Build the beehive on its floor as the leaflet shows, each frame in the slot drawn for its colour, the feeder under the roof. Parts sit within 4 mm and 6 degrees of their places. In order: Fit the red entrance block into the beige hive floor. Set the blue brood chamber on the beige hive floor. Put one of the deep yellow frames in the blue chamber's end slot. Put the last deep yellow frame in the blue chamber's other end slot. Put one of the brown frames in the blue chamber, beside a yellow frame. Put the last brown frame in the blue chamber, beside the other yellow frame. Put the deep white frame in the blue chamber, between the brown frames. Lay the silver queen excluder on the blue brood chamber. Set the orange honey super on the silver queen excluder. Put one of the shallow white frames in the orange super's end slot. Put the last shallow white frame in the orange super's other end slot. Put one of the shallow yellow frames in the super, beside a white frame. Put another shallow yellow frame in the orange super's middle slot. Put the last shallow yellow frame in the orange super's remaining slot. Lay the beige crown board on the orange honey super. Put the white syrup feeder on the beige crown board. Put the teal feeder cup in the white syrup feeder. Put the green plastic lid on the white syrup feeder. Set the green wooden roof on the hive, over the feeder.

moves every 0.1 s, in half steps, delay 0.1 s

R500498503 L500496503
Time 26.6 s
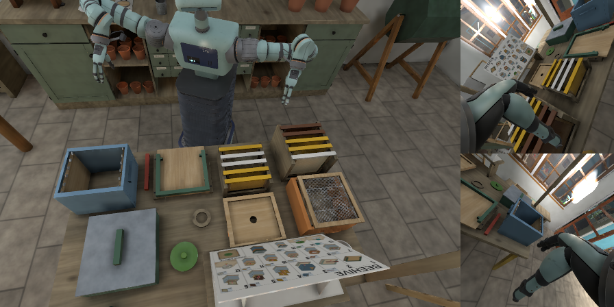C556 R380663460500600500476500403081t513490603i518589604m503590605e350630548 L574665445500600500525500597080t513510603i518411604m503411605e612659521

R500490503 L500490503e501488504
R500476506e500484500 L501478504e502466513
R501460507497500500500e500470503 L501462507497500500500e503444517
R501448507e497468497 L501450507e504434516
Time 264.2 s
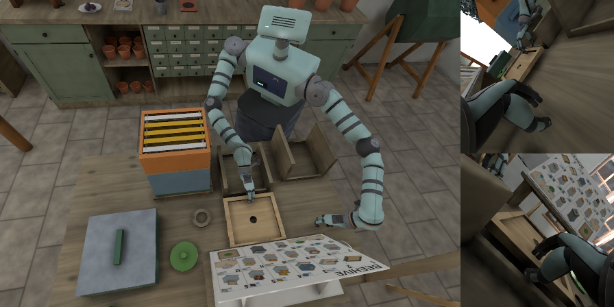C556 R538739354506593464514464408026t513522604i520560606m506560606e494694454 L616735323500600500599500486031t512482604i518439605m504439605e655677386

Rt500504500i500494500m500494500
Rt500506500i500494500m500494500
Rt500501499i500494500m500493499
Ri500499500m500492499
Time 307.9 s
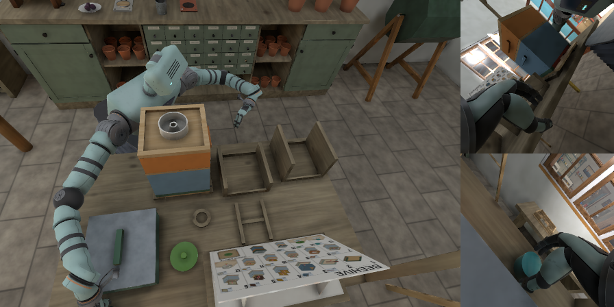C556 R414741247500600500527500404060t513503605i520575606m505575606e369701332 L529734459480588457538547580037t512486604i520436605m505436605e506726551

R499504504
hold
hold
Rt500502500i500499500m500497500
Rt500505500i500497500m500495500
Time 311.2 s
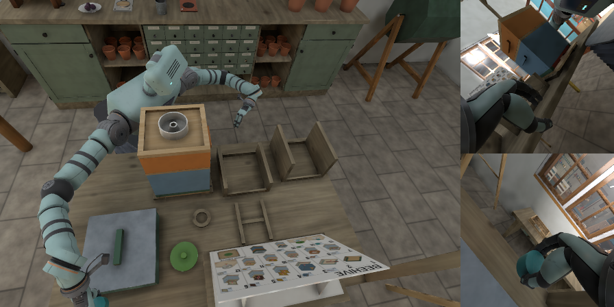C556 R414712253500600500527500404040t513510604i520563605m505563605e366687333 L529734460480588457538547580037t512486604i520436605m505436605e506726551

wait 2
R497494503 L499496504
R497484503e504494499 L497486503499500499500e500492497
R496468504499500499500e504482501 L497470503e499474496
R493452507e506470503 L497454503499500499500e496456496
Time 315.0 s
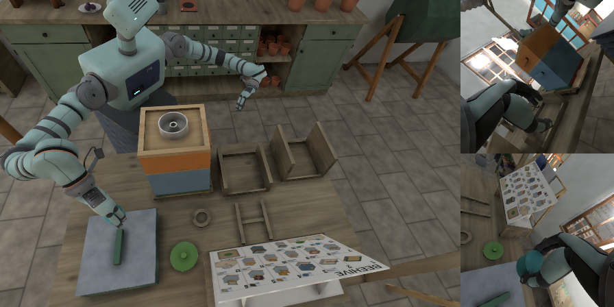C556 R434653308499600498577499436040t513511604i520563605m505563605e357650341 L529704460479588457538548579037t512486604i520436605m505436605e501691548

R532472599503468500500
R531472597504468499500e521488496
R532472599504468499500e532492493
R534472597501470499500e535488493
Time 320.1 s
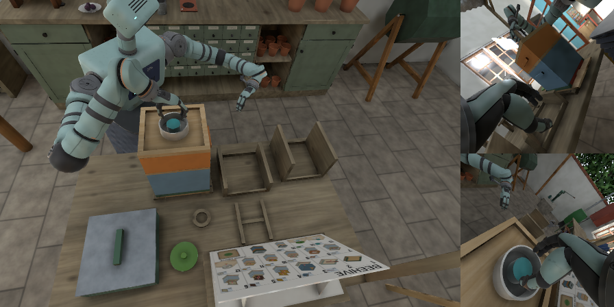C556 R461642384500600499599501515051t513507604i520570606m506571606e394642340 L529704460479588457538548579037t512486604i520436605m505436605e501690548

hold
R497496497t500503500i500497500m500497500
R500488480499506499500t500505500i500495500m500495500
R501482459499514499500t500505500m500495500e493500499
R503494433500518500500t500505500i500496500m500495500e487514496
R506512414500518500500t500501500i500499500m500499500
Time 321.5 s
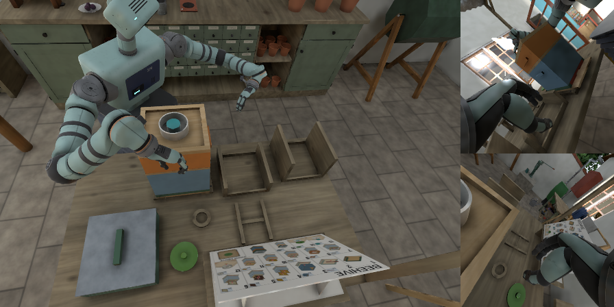C556 R466656334500600500598500480034t513517604i520563605m505563605e386658339 L529704460479588457538548579037t512486604i520436605m505436605e501690548

R507548407497518500500e518536507
R507554409497520500500
R507564415499522499500
R508570424499520499500
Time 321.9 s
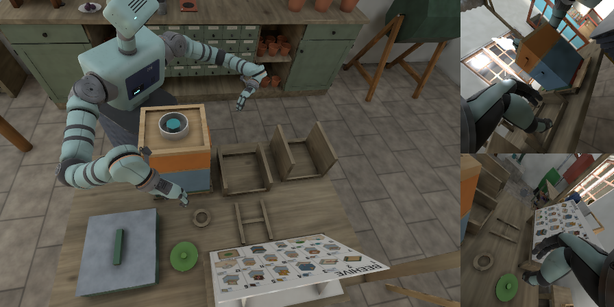C556 R469668313499600500594501467035t513515604i520563605m505564605e390665340 L529704460479588457538548579037t512486604i520436605m505436605e500690548

R505578432497520500500
R505586441496522499500
R504592450496522499500
R504596462497522500500
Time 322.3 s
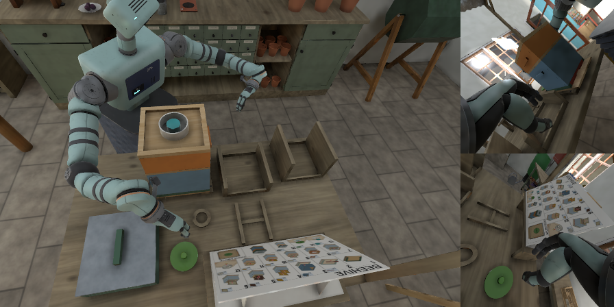C556 R470686299500600500588501452036t513515604i520563605m505564605e391673342 L529704460479588457538548579037t512486604i520436605m505436605e500690548

R501600473499520499500
R500604483499520499500
R500604492499518499500
R500602497499518499500
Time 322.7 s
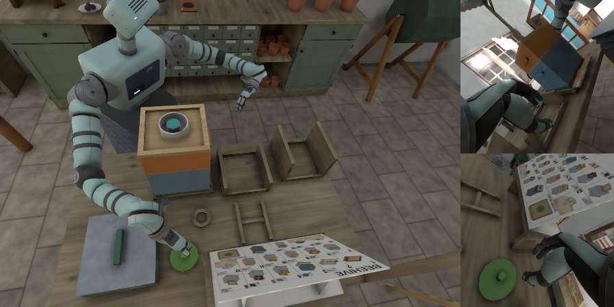C556 R471709293499600501580501439036t513515604i520563605m505564605e391682345 L529704460479588457538548579037t512486604i520436605m505436605e500690548

R500590500497516500500
R500574503497512500500
R497556503499508499500
R497540503499504499500
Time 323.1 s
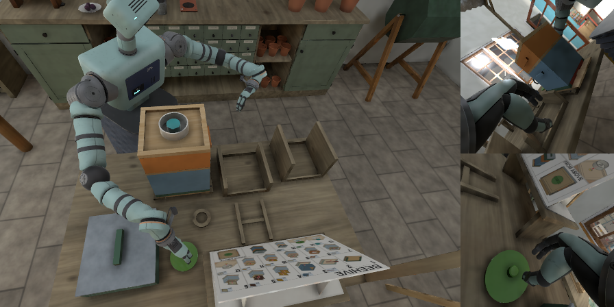C556 R471728293500600500573500431036t513515604i520563605m505564605e392689349 L529704460479588457538548579037t512486604i520436605m505436605e500690548

R499520501
R499504501
hold
hold
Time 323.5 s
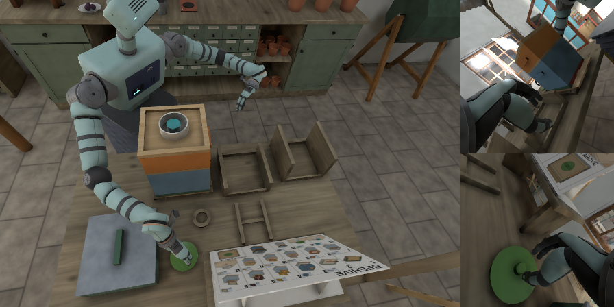C556 R471732293500600499572500431036t513515604i520563605m505564605e392690349 L529704460479588457538548579037t512486604i520436605m505436605e500690548

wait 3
R500494503
hold
R499496501
hold
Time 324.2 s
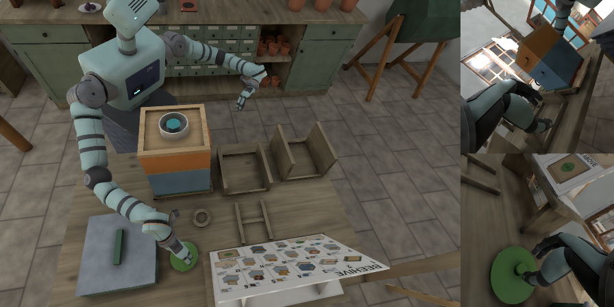C556 R471732293500600499572500431036t513515604i520563605m505564605e392690349 L529704460479588457538548579037t512486604i520436605m505436605e500690548

hold
R497518503500502500500
R497540506
R496540504
R497530503
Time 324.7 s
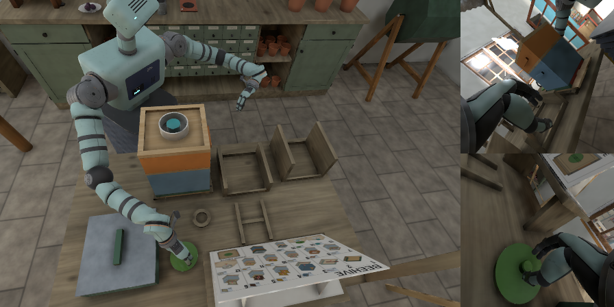C556 R471738293500600500571500430036t513515604i520563605m505564605e393692350 L529704460479588457538548579037t512486604i520436605m505436605e500690548

R496516501
hold
R499498501
hold
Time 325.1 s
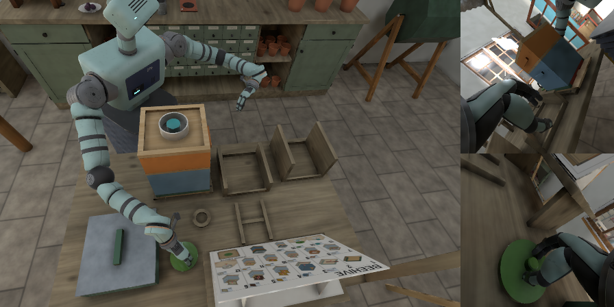C556 R471741293500600499571500430036t513515604i520563605m505564605e393693351 L529704460479588457538548579037t512486604i520436605m505436605e500690548

hold
Rt500502500i500497500m500497500
Rt500505500i500495500m500495500
Ri500495500
Rt500504500i500495500m500495500
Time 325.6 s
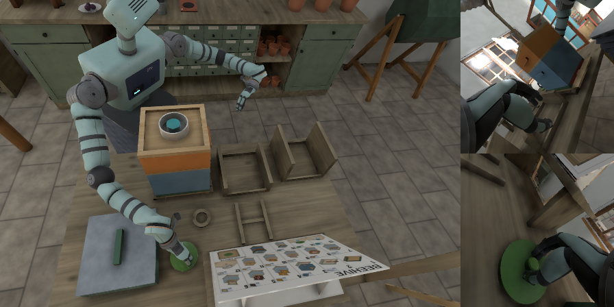C556 R471741293500600499571500430030t513518604i520560605m505560605e393693351 L529704460479588457538548579037t512486604i520436605m505436605e500690548

Rt500503500i500495500m500495500
Rt500503500i500495500m500495500
Rt500503500i500495500m500495500
Rt500504500i500495500m500495500
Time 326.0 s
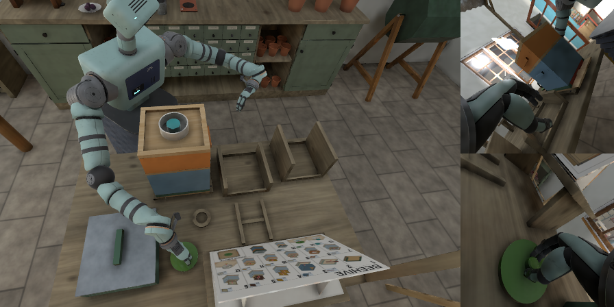C556 R471741293500600499571500430020t513521604i520554605m505554605e393693351 L529704460479588457538548579037t512486604i520436605m505436605e500690548

Rt499500500i500499500m500499500
Rt500506499i499498499m500498499
Rt501511497i499496498m500496498
Rt501514496i499494498m500495497
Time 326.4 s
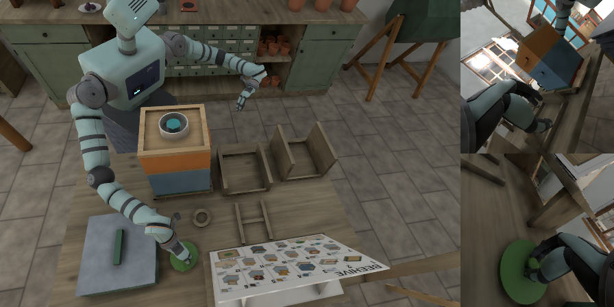C556 R471741293500600499571500430019t513522605i520553605m505553605e393693351 L529704460479588457538548579037t512486604i520436605m505436605e500690548

R497494503
R497478503t501513496i499493498m500493497
R499458501501498499500
R499436501501492499500
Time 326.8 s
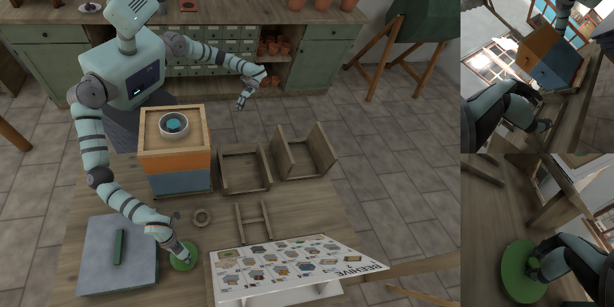C556 R471738293500600500572500430017t513524604i520553605m506553605e393693351 L529704460479588457538548579037t512486604i520436605m505436605e500690548

R499418501500488500500
R497402500500486500500
R499390501500486500500
R499386501500486500500
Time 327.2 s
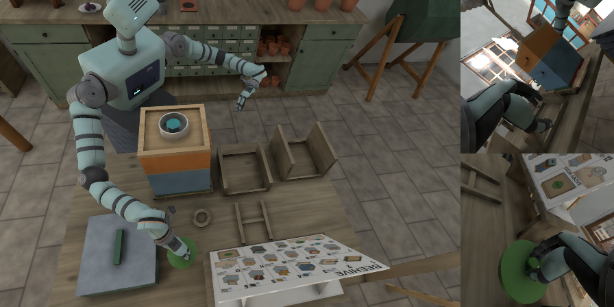C556 R471720293500600499578499437017t513523604i520553605m506553605e391687348 L529704460479588457538548579037t512486604i520436605m505436605e500690548

R499386501500484500500
R497386506501484501500
R497388511503484500500
R496390518501482499500
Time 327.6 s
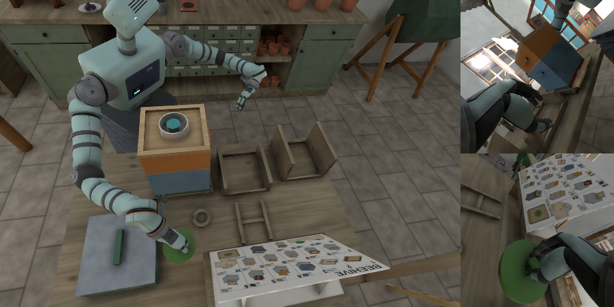C556 R471696294500600500584500446017t513523604i520553605m506553605e392677343 L529704460479588457538548579037t512486604i520436605m505436605e500690548

R495390528500482500500
R493396541500482500500
R492400551500482500500
R492408562500482500500
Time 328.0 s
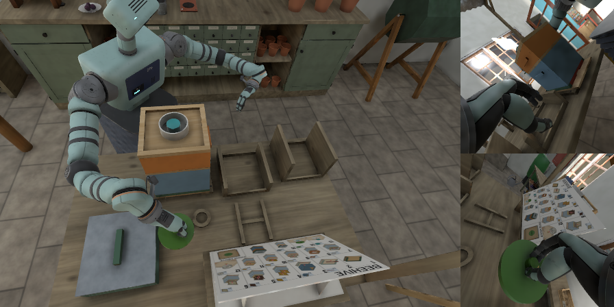C556 R470670303500600499592499460017t513523604i520553605m506553605e392664340 L529704460479588457538548579037t512486604i520436605m505436605e500690548

R491414572501482501500
R490424582503482500500
R488434589503482500500
R487442593503482500500
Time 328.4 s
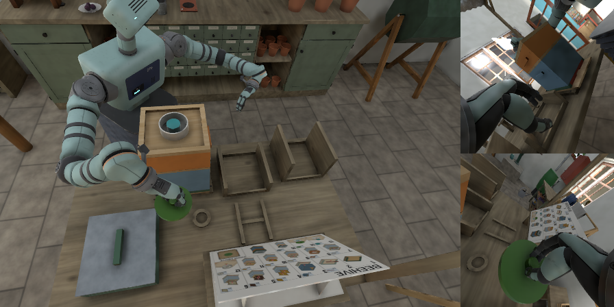C556 R468654320500600499596499473017t513523604i520553605m506553605e390657339 L529704460479588457538548579037t512486604i520436605m505436605e500690548

R488446598503484500500t502513497
R488452601501484501500
R487454602503484500500e503470500
R487456602503484500500e511468503
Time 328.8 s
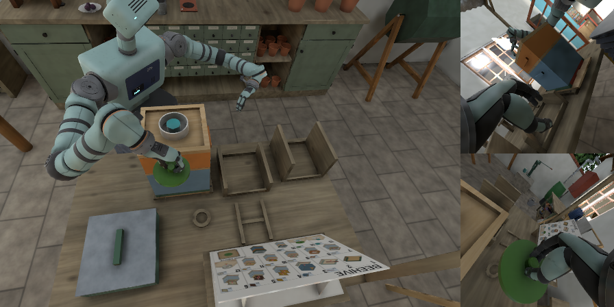C556 R465643342501600499599499485017t513523604i520553605m506553605e388649339 L529704460479588457538548579037t512486604i520436605m505436605e501690548

R489458603503482500500e513466504
R487458605503482500500e514462505
R487464605503482500500e518462507
R487472605503482500500e526470508
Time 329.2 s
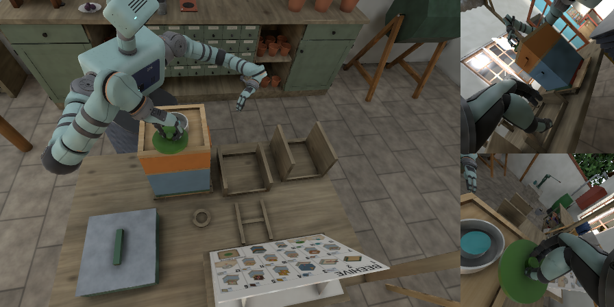C556 R463636361501600499600499497017t513523604i520553605m506553605e389643339 L529704460479588457538548579037t512486604i520436605m505436605e500690548

R488486598503480500500
R491506581503480500500
R494524561503484500500
R495532534503488500500
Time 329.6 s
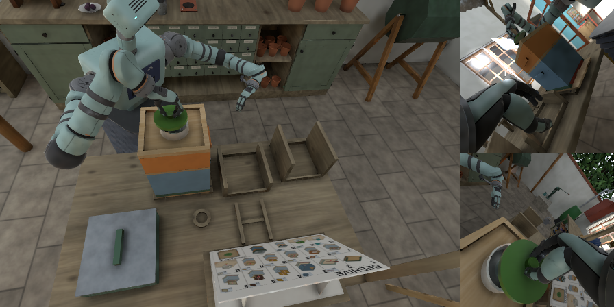C556 R461635380501600499599500511017t513523604i520553605m506553605e394638341 L529704460479588457538548579037t512486604i520436605m505436605e501690548

R496532513
R496518504
hold
hold
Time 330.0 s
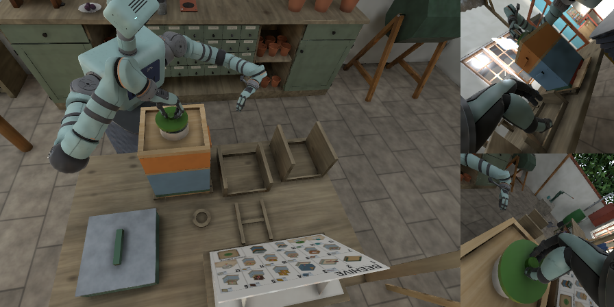C556 R460641383501600500599499515017t513523604i520553605m506553605e394642340 L529704460479588457538548579037t512486604i520436605m505436605e501690548

R499498501
R500502500501500501500
R500506500
R497508500501500501500
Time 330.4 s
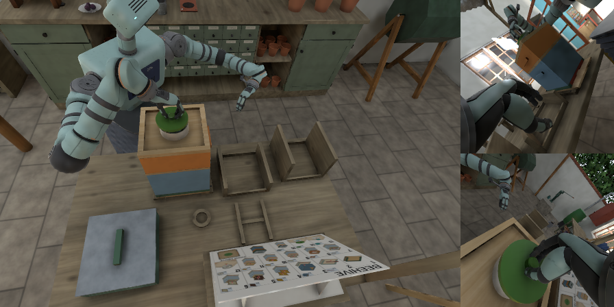C556 R461642383500600500599500515017t513523604i520553605m506553605e394642340 L529704460479588457538548579037t512486604i520436605m505436605e501690548

R497508500
R499508501e508518500
R499508501
R497510500501500501500
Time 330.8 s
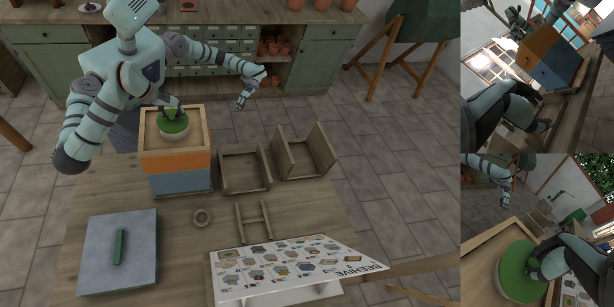C556 R461645384499600501599500515017t513523604i520553605m506553605e395645340 L529704460479588457538548579037t512486604i520436605m505436605e501690548

R497508500
R497508500t503514496m499495499
R497508500
R499498499500500500500
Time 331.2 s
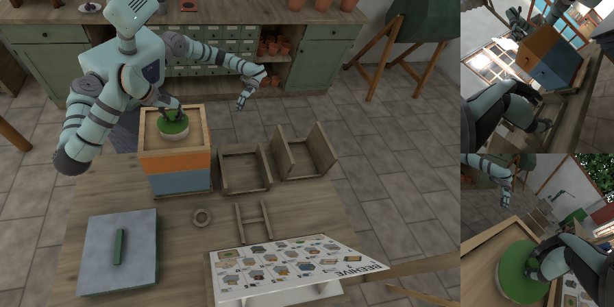C556 R461645384500600501599500515017t513523604i520552605m505552604e394646340 L529704460479588457538548579037t512486604i520436605m505436605e501690548

hold
hold
R496496501
hold
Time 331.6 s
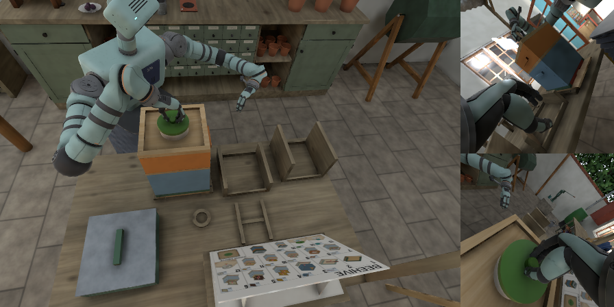C556 R461646383499600501599500515017t514523604i520553605m505553605e394646340 L529704460479588457538548579037t512486604i520436605m505436605e501690548

hold
hold
R497486500t500514496
R497476500499500499500
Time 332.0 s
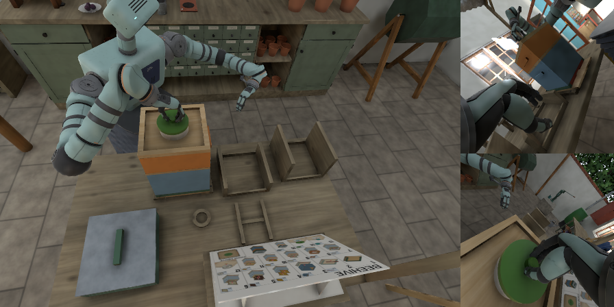C556 R461644384499600501599500515017t514523604i520553605m505553605e394645340 L529704460479588457538548579037t512486604i520436605m505436605e501690548

R497480500
hold
hold
hold
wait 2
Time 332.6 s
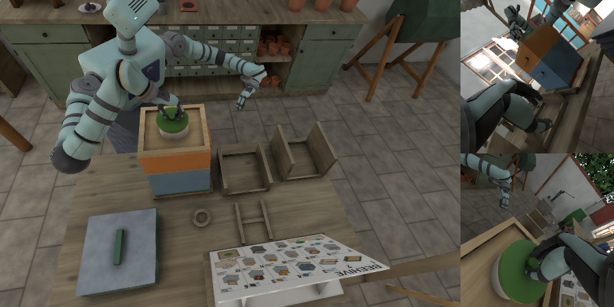C556 R461642383500600501599500515017t513523604i520553605m505553605e395643340 L529704460479588457538548579037t512486604i520436605m505436605e501690548

R497498500
hold
R497498500
hold
R497498500
hold
R496502501499500499500
R496506501
R497508503499500499500
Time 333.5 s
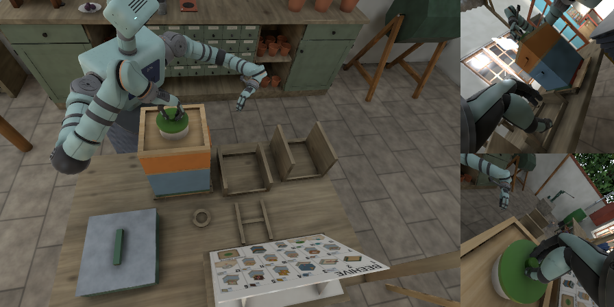C556 R461643383500600500599500515017t513523604i520553605m505553605e394644340 L529704460479588457538548579037t512486604i520436605m505436605e501690548

R497508503
R497508500
R497508500
R497506500
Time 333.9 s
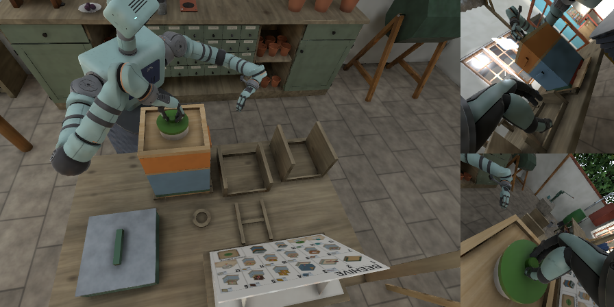C556 R461646384501600500599499515017t513523604i520553605m505553605e394646340 L529704460479588457538548579037t512486604i520436605m505436605e501690548

R497502500
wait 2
Rt501507498i499496499m500497499
R497498500t500501500i500499500m500499500
R497496500t500499500i500501500m500501500
Rt500499500i500502500m500502500
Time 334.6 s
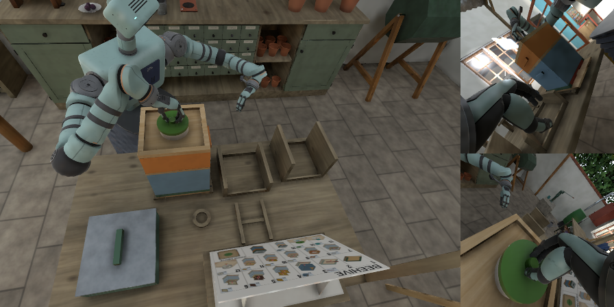C556 R461646384501600500599499515019t513522604i520553605m505554606e394646340 L529704460479588457538548579037t512486604i520436605m505436605e501690548

R497494500t500498500i500502500m500502500
R497492500t500498500i500503500m500503500
R497482500t500493500i500509500m500509500
R496470499t500494500i500508500
R490462490e501486501
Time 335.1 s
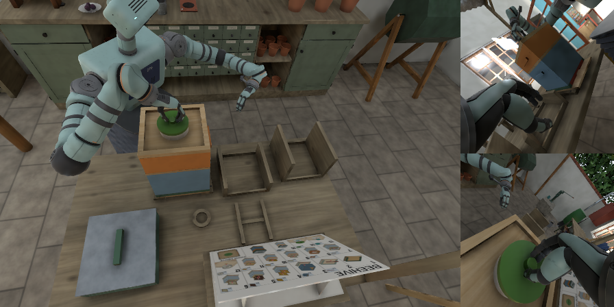C556 R460644383501600500599499515029t512518604i520560605m505560606e394643340 L529704460479588457538548579037t512486604i520436605m505436605e501690548

R484464476m501502500
R473482451
R460504427
R451520413e433542491
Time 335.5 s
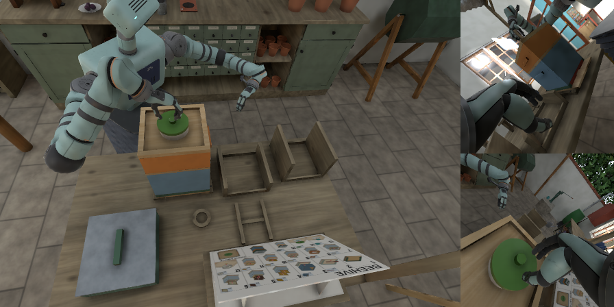C556 R457639378501600500599499515036t512515604i520563605m505564606e390642339 L529704460479588457538548579037t512486604i520436605m505436605e500690548

R448528410500500500500e435550495
R449532409e436548499
R449536409e441546504
R449538411e452546506
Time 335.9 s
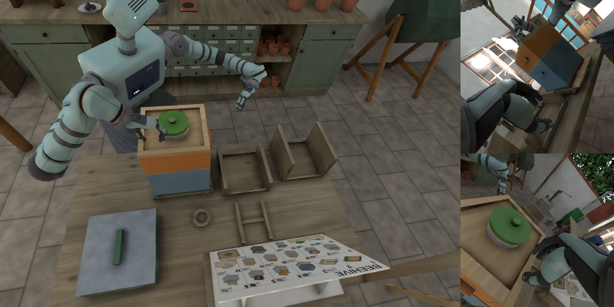C556 R447644358502600501599498515036t512515604i520563605m506564606e374652338 L529704460479588457538548579037t512486604i520436605m505436605e500690548

R449538411e462544508
R451538410e469542509
R451540410e477538509
R451542413e483534509
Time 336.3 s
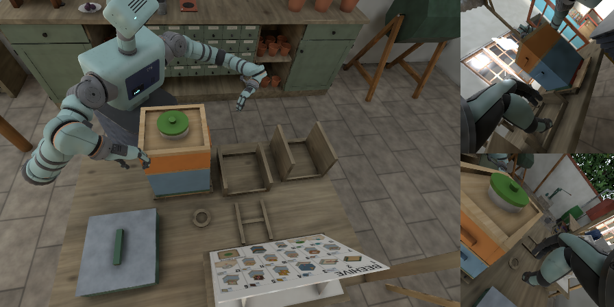C556 R435654335502600501599498515036t512515604i520563605m506564606e363665340 L529703460479588457538548579037t512486604i520436605m505436605e500690548

R452546414e490534507
R455550417e499534507
R458560423e504538507
R461568428e510542510
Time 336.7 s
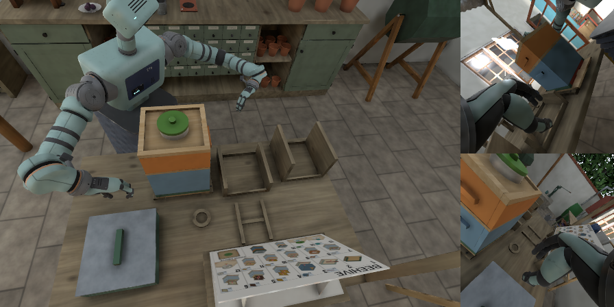C556 R425665316502600501599498515036t512515604i520563605m506564606e361673342 L529703460479588457538548579037t512486604i520436605m505436605e501690548

R464578434497500503500e516546510
R470586445e520550514
R474594455e526556517
R480598466499500501500e530558521
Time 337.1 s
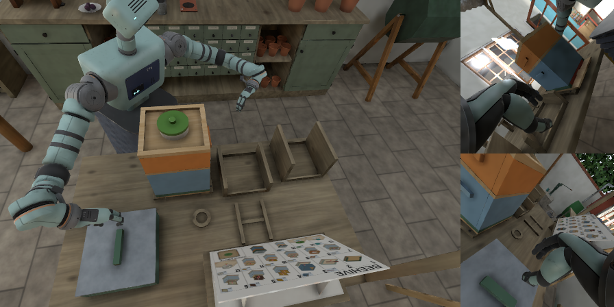C556 R419681303501600500599499515036t512515604i520563605m506564606e363681344 L529704460479588457538548579037t512486604i520436605m505436605e501690548

R486598478e531558522
R493588487e530552524
R497576494e529544522
R499560499
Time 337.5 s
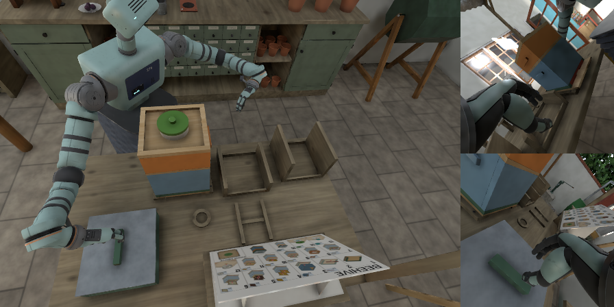C556 R415702297501600501599499516036t512515604i520563605m506564606e368693349 L529704460479588457538548579037t512486604i520436605m505436605e501690548

R499542501
R500520503
R500504503
hold
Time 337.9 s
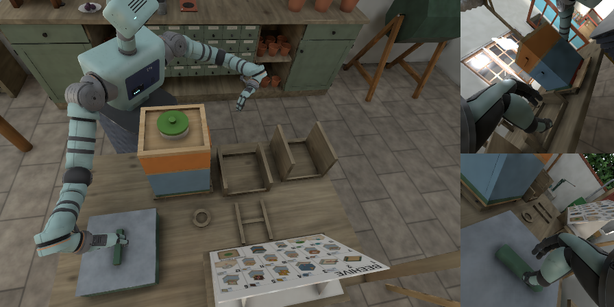C556 R415712297501600500599499515036t512515604i520563605m506564606e371698353 L529703460479588457538548579037t512486604i520436605m505436605e501690548

hold
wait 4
R499518504
R497538506
R496540504
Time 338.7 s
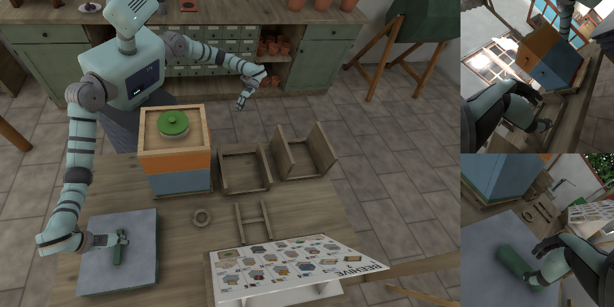C556 R415716297501600500599499515036t512515604i520563605m506564606e371700354 L529704460479588457538548579037t512486604i520436605m505436605e501690548

R497530503e517514511
R500516503e517508505
hold
hold
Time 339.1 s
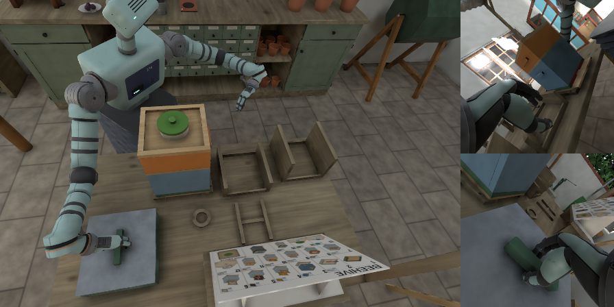C556 R415722297501600500599499515036t512515604i520563605m506564606e373702356 L529703460479588457538548579037t512486604i520436605m505436605e500690548

hold
Rt500506500i500494500m500494500
Rt500512500i500488500m500488500
Rt500512500i500487500m500487500
Rt500503499i499498499m500498499
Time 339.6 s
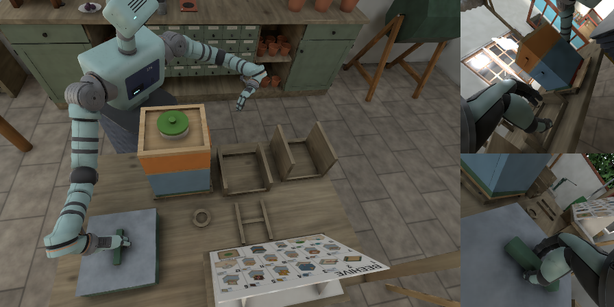C556 R415722298501600500599499515023t512521605i520556606m506556606e373702356 L529704460479588457538548579037t512486604i520436605m505436605e500690548

Rt501511496i499497498m499497497
Rt503524491i498492496m499492495
Rt504532486i498486495m499487494
Rt504530487
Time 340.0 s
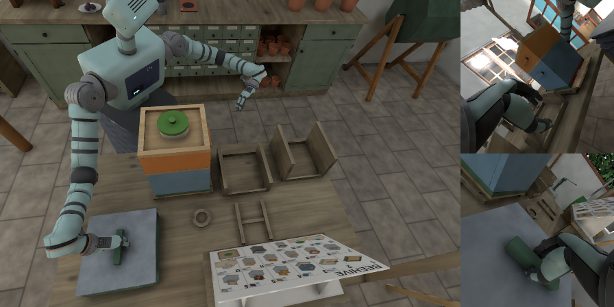C556 R415722297501600500599499515017t513524604i520553604m505553604e373703356 L529704460479588457538548579037t512486604i520436605m505436605e501690548

R499488501t504531486i498484494m499485493
R499476501
R500460503
R499448504
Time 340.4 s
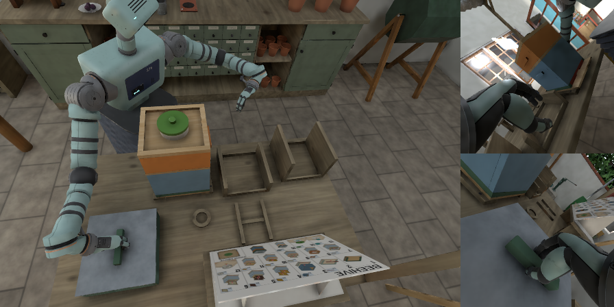C556 R415720297500600500599500515016t513525604i520553605m504553604e372701355 L529704459479588457538548579037t512486604i520436605m505436605e500690548

R499446504500500500500
R499460501
R499478501
R500488503
